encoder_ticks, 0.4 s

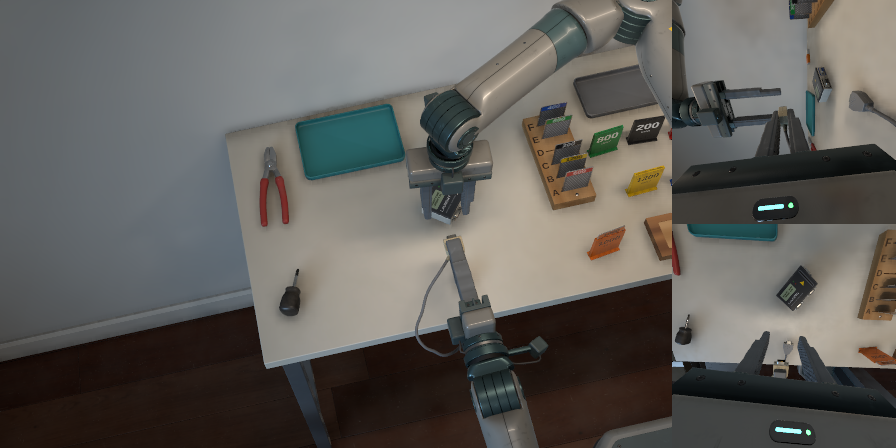R joints -15 101 14 113 99 -84 -58, 445 -544 148, 0 1 -100, -99 11 0, 53. L joints 57 -11 -86 81 -114 6 -96, 450 -471 134, -1 -100 -2, -7 2 -100, 14. Torso joints 693. Camera 665 144 1473, -2 -47 -88, -98 20 -8
1877,3200,2204,3337,3180,1094,1385,53,2695,1924,1071,2972,752,2114,953,14,693

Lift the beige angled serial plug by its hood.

1938,2969,2268,3260,3000,891,1565,79,2603,1918,1179,2981,849,2215,1199,0,693
